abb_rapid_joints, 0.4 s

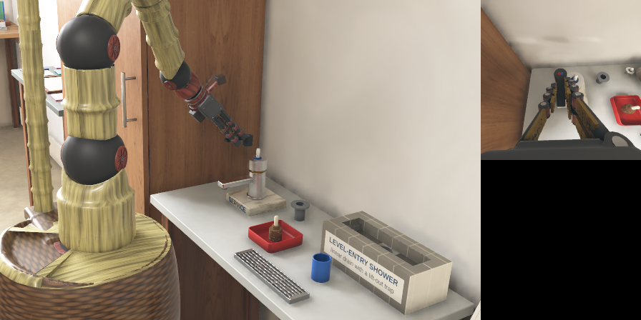R joints -43 -1 40 103 -86 28 -61, 562 312 209, 69 0 -72, -1 -100 0, 17. Torso joints 231. Base. Camera -379 -1190 810, 50 79 -36, 85 -53 3
MoveAbsJ [-42.5,-0.7,39.9,103.1,-85.9,28.0,-60.7], vmax, fine, tool0;
g_MoveTo 16.8;
Set_torso [231.0];
Set_base [0.0,0.0,0.0];

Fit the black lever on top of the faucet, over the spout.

MoveAbsJ [-38.0,-3.9,40.0,105.6,-87.8,25.7,-62.6], vmax, fine, tool0;
g_MoveTo 8.9;
Set_base [0.0,-0.2,0.0];
